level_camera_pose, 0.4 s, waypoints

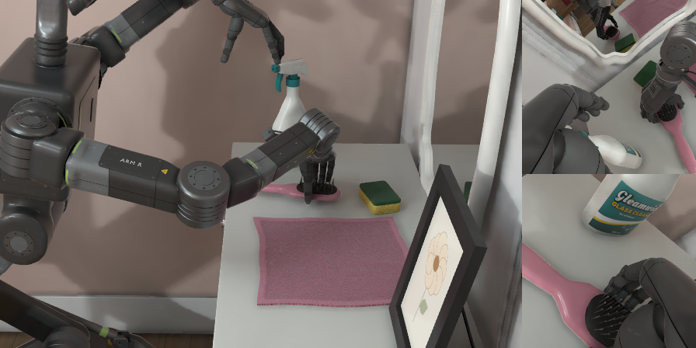R 114 829 1486, 0 100 0, 10 0 100, 61, tips 15 7 124, 21 83 125, 4 84 125, -13 81 121, -28 80 110. L -18 539 1544, 0 100 0, -100 0 1, 96, tips 15 10 124, 21 -104 125, 4 -105 125, -12 -105 122, -28 -103 103. Camera 853, 0 47 88, 100 -1 0
R528707621500600500510500600061t500500500i500500500m500500500r500500500l500500500 L495635636500600500400500501096t500500500i500500500m500500500r500500500l500500500

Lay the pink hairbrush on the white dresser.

R530698606500600500539500592046t500521498i500488499m500493499r501497501 L497647627501600500400501506085t500493500i500505500m500506500r500507500l500503501
